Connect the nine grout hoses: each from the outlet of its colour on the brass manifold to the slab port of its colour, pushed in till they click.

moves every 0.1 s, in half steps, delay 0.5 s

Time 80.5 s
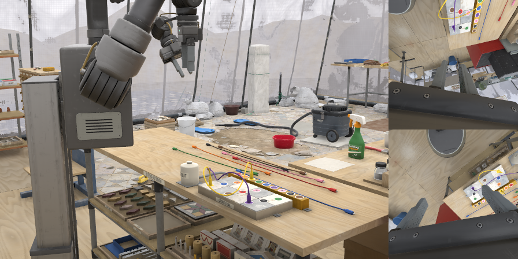C512 R494528609500600500482500598110e492448543 L490540692545580460589466531024e416518750

B500500582
B500500584
B500500584
B500500583
B500500582
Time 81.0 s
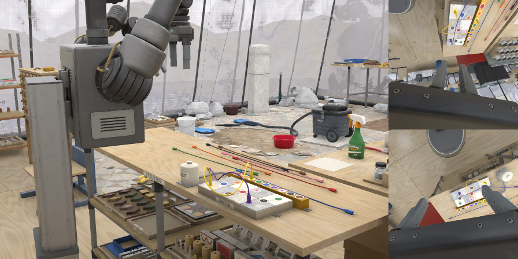C512 R487528626500600500460500592110e501447561 L464540706553580472579466551024e378518745

B500500579
B500500575
B500500569
B500500563
R504500498 B500500556
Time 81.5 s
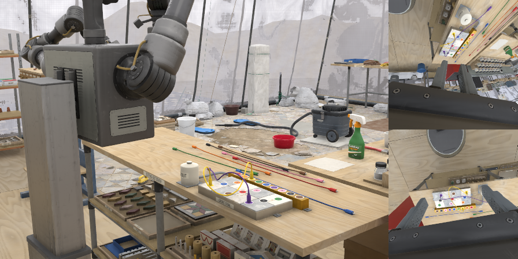C512 R471528646500600500434500576110e505448588 L425540715559580489560466573024e333518726

B500500549
L504500498 B500500539
B500500530
B500500521
L503500501 B500500511
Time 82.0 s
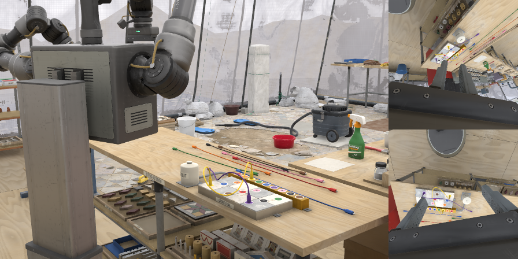C512 R452528659500600500416500554110e501448615 L389540712560580507536466587024e295518694

R504500500 L504500500 B504500503
B513500499
L505500502 B527500499
B540500500
R506504515 B550500500
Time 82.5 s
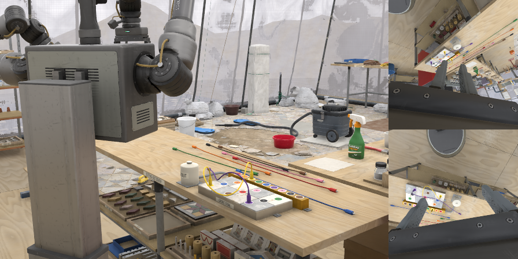C512 R444528662500600500410500544110e498448623 L375540708558580513526466590024e286518683

B558500500
B564500500
B565500500
B563500500
B559500500
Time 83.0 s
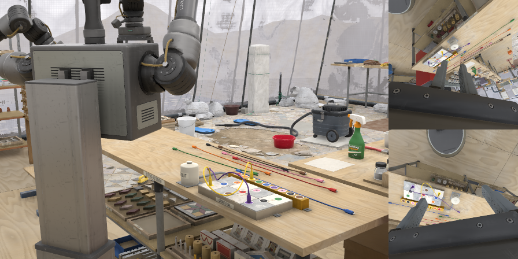C512 R449527672500600501410500543110e504447637 L380539718558580514526465590024e292518696

B551500501
B542500500
B530500500
B517500500
hold
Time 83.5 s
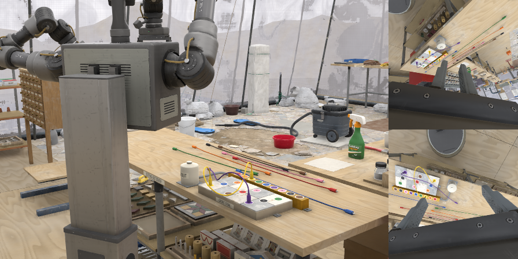C512 R463528701500600500410500543110e516448661 L394540747558580513526466590024e304518720

hold
hold
hold
hold
hold
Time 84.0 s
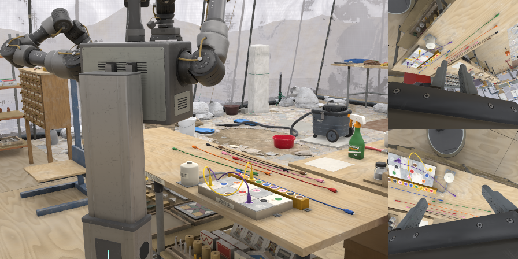C512 R472528720500600499410500543110e525448679 L402540765558580513526466591024e312518738

R514530518503508503460
R523558527507518506460
R529576533512530512460
R530574539516540517460
R528568540518546521460
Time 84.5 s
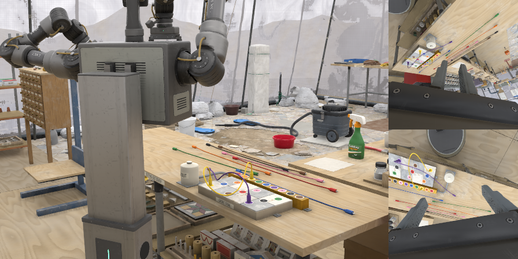C512 R471528718500600500410500543110e524448679 L401540763558580514526466590024e312518738

R527564538517548523460
R523560534515548524469
R520556531515548524500
R520556531513548525500e548546521
R521554533511548526500
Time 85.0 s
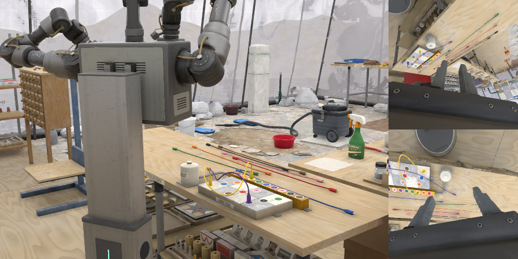C512 R476540724494600508419491558070e534455686 L401540764558580514526466590024e312518738

R523554534509548527500
R522554532507548527500
R524554531507548527500
R523552529506548528500
R523552529504548529500
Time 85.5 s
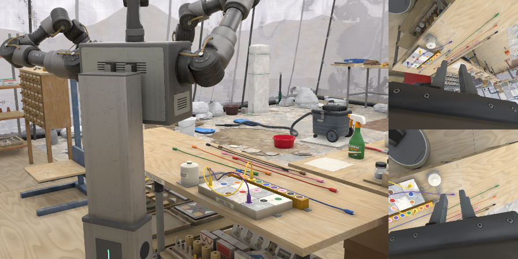C512 R482556734480594526456467584025e550469694 L402540764558580514526466590024e312518738

R522552530502548530500
R523554529501548528500e526560515
R524554531500548526500
R526554530500548526500
R526556530500548524500
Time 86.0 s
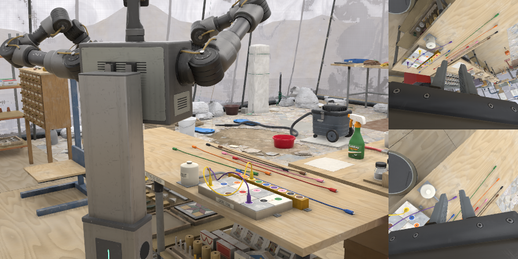C512 R487569742473587541501457590025e561484698 L402540764558580514526466590024e312518738

R528556529498550525500
R526558530497550523500
R528558529497552523500
R528558529498550520500e495550518
R531560530497552519500e487548521
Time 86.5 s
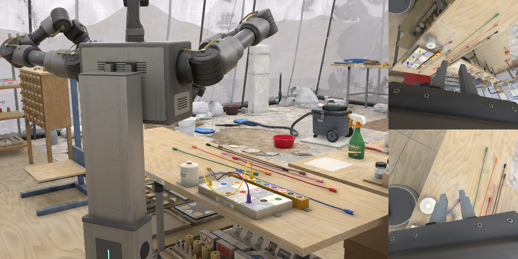C512 R492581748472581552541461582025e566496701 L402540764558580514526466590024e312518738

R531560530499552518500e483550522
R531564530499552518500e482554523
R532566530500552515500e477556523
R532568530502552514500e474560524
R532572528504552514500e469562524
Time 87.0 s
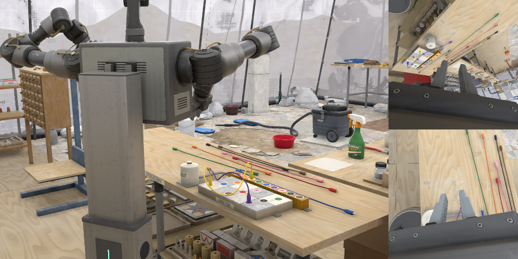C512 R500597756482577561581476554025e567513706 L402540764558580514526466590024e312518738

R528578525506552513500
R525582522507552512500
R522590515509550511500
R517594510511546510500
R511590504507530506500
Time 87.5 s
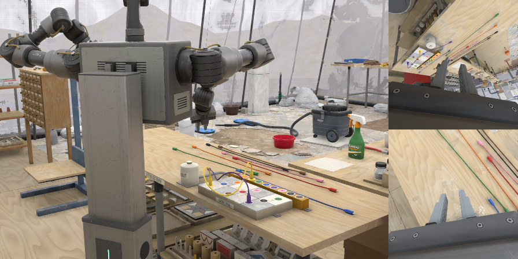C512 R508613764499576565598489514025e562527711 L402540764558580514526466590024e312518738

R504578500e476554500
R500548500
R499522498500500500500
hold
hold
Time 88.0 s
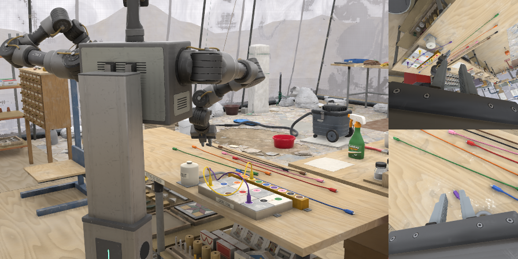C512 R513631768517573566597499476025e555544714 L402540764558580514526466590024e312518738

hold
R502510510503486501500
R502520519506472499500e520480496
R507528525509464501500e525484492
R506534524509462501500e521502489
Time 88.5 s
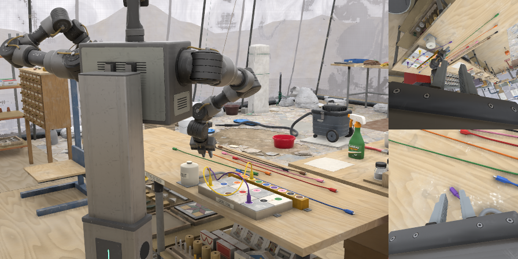C512 R513642768521572566596500470025e551552714 L402540764558580514526466590024e312518738

R507538525509462501500e518516486
R504544524511460500500e513532484
R502546525511462500500e512548477
R502550521511462500500e509558475
R502542514507474501500e504552479
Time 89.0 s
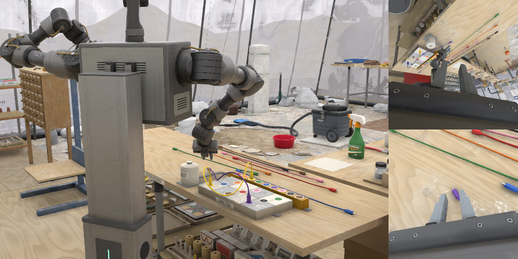C512 R513647771509570571599501487025e554549713 L402540764558580514526466590024e312518738

R502532504e505540481
R500518500e504528485
R499512498e505520487
R500504500e502512495
Re503506497
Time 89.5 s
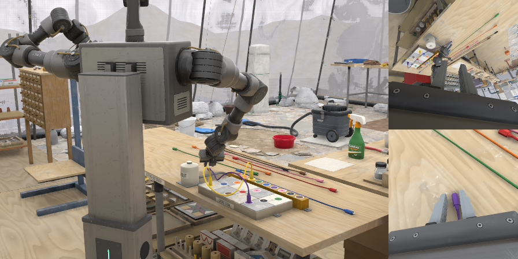C512 R514657777487564575598500517025e557557709 L402540764558580514526466590024e312518738

hold
R502500499500500500476
R500500500
hold
hold
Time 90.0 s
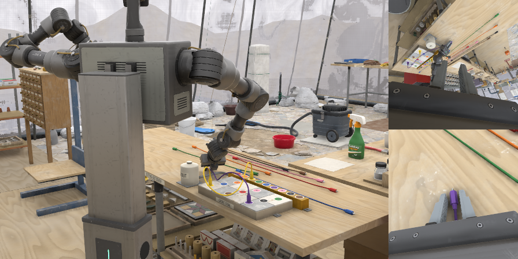C512 R514661777484564576598500520025e557564706 L402540764558580514526466590024e312518738

hold
hold
R500496500
R502482499e515494494
R502464499e529486487
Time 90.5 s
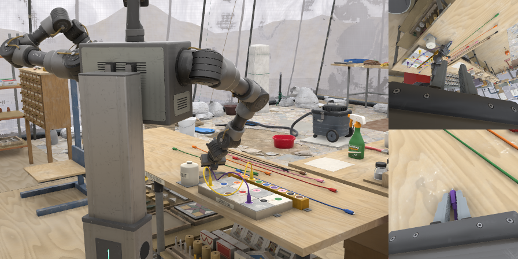C512 R514661777484564575598500520013e558564706 L402540764558580514526466590024e312518738

R500442500e543480479
R499432498e546476476
R500448500e533482481
R500476500
hold
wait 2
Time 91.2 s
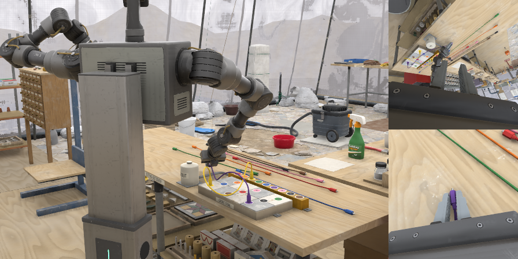C512 R514655777484564575598500520013e562562704 L402540764558580514526466590024e312518738

R499462498494504507500e524488485
R500424496489510516500
R505394491482516523500
R510396483476518530500
R523406466472520532500
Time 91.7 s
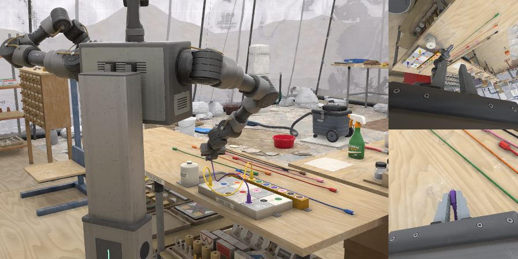C512 R514649778484564576598500520013e567560701 L402540764558580514526466590024e312518738

R536424447469522533500
R548452429469524533500e553444451
R555474420469526533500
R558492416468528531500
R558500416466528532500
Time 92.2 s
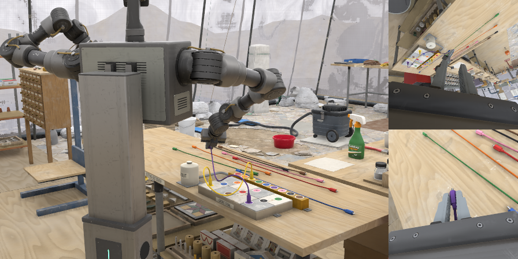C512 R515630775481570569598518509013e577546696 L402540764558580514526466590024e312518738

R555504420465528530500
R555504420464528528500
R553502421464530527500
R553502421463530525500e530480439
R553502421463530525500e527478441
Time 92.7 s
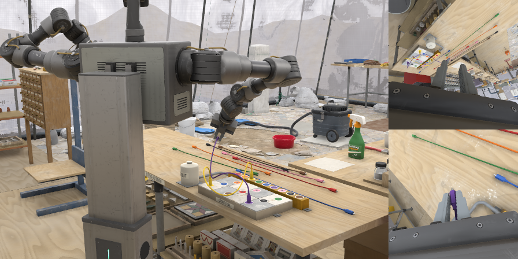C512 R526621760475578557590541484013e588538685 L402540764558580514526466590024e312518738

R555502420464530522500
R555504420463530520500
R555500420463530520500
R557500419460530519500
R556500417460530517500
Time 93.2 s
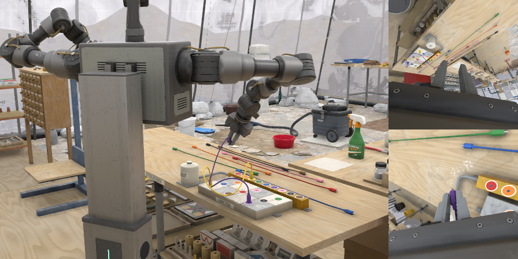C512 R540621739466586538568551447013e598533666 L402540764558580514526466590024e312518738

R558500416461530515500
R559500414462530512500e512488451
R562502412462530512500e511488454
R565504409461528510500
R564518407463526510500
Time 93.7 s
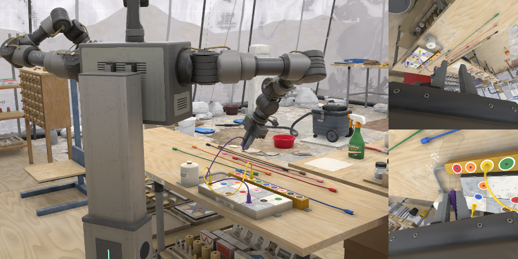C512 R552621721459588523545541421013e602532654 L402540764558580514526466590024e312518738

R562538412466524506500
R549572431477516503500
R535596455
R517600478
R506584493
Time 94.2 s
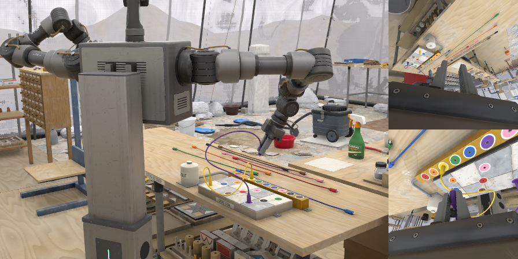C512 R566622700452588506519516403013e604529642 L402540764558580514526466590024e312517738

R500552500
hold
hold
hold
hold
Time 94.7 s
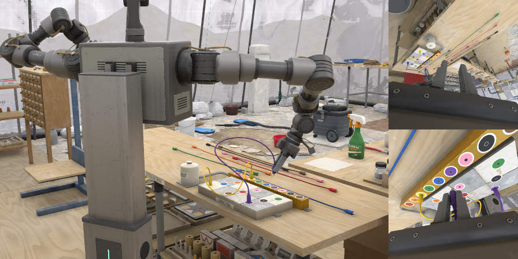C512 R577641685449586497507501400013e603539641 L402540764558580514526466590024e312518738

hold
hold
R502508499
R502514499499500503500e497500514
R502516499e497504514
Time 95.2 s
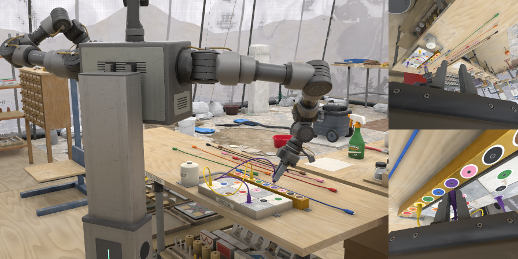C512 R577645685450586497507501400013e603541642 L402540764558580514526466590024e312518738

R501512502500500500500
R500514500
R500516500
R500520500
R502526499
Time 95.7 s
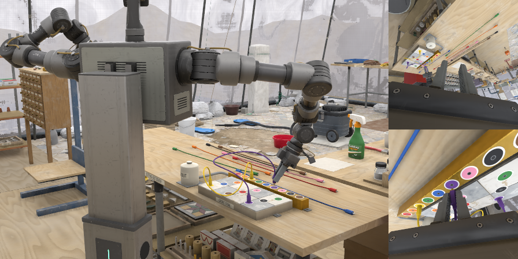C512 R577646685449586497507501400013e603541643 L402540764558580514526466590024e312518738

R502532499
R502536499
R502536499
R502526499
R502518499
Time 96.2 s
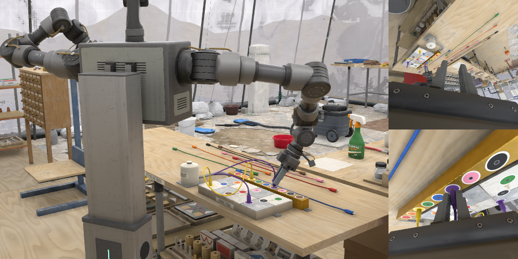C512 R577649685449586497507501400013e603543645 L401540764558580514526466590024e312518738

R502508499
R502502499
R503498501
R503496501
hold
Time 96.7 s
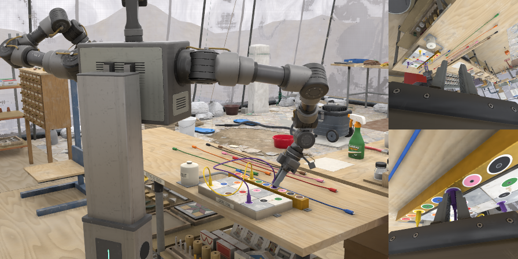C512 R577651685448585497507501400013e602544646 L401540763558580514526466590024e312518738

hold
hold
hold
hold
R503496501500500500511
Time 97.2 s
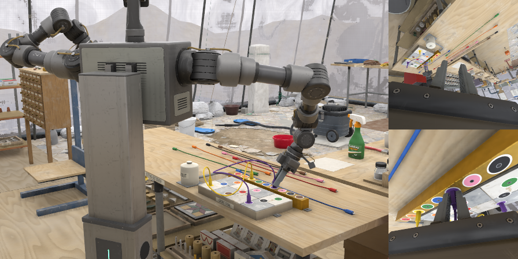C512 R577651685449586497507501400013e602544645 L402540764558580514526466590024e312518738

hold
hold
hold
R509484501
R529450501
R545414503
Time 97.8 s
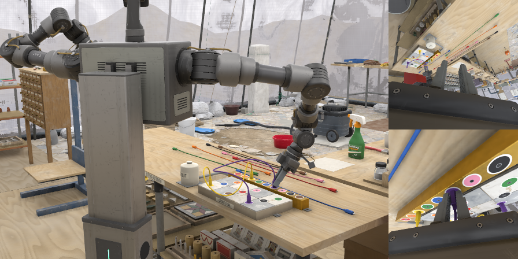C512 R577651685449586497507501400013e602544645 L402540764558580514526466590024e312518738

R547390504503498501500
R534390507508490503500
R515406515519474505500
R498430527529462507500
R488450538534458509500
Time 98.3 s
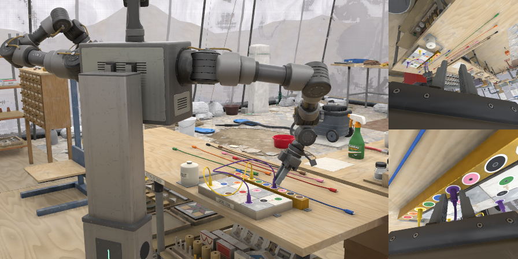C512 R579647685449586497507501400024e603541644 L402540764558580514526466590024e312518738

R483460547534458509500
R483468551536458508500
R483474551538458508500
R482478549538458508500
R482480549539460505500
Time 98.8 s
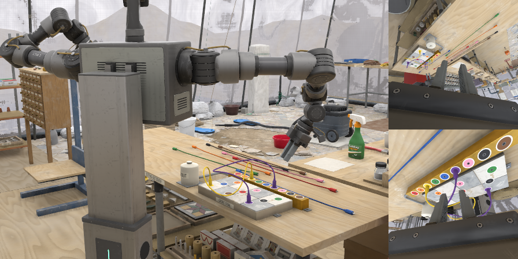C512 R586622689447585500524516404024e604529638 L402540764558580514526466590024e312518738

R484482548539460505500
R485482546539462505500
R485482546541462504500
R485482546542462501500
R485482546542462501500
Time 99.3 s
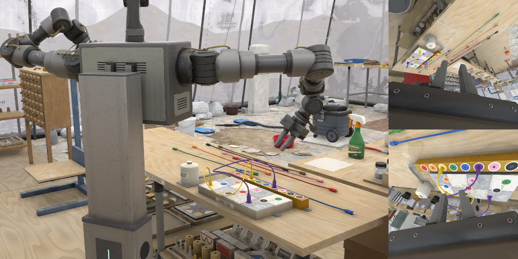C512 R582616700441581505550542425024e604527643 L402540764558580514526466590024e312518738

R485482546542462501500
R484484544542464501500
R484484544542464501500
R486482543544464501500
R485482546544466501500
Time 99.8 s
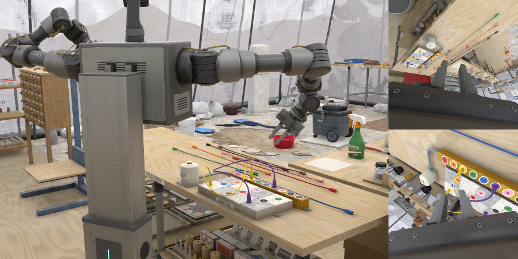C512 R578611711436576511568563463024e603526649 L402540764558580514526466590024e312518738

R485482546546466500500
R483484547545466498500
R483484547547466497500
R486486548547468497500
R485488550547470497500
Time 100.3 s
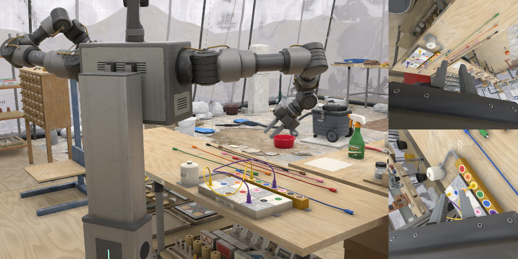C512 R575607722431571516572569509024e602526654 L402540764558580514526466590024e312518738

R484490553547470497500
R482494554546470495500
R483496555548472495500
R480500559548472495500
R479504561548472495500
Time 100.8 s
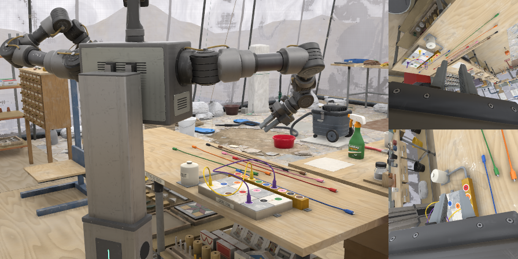C512 R571603733427564522564555553024e600526660 L402540764558580514526466590024e312518738

R478510564548474495500
R479514568540480496500
R478520570524488496500
R480520561
R487512536502500499500
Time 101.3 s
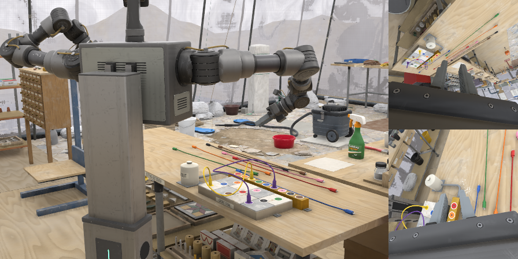C512 R567602747423558527548525584024e597529668 L402540764558580514526466590024e312518738

hold
hold
hold
hold
hold
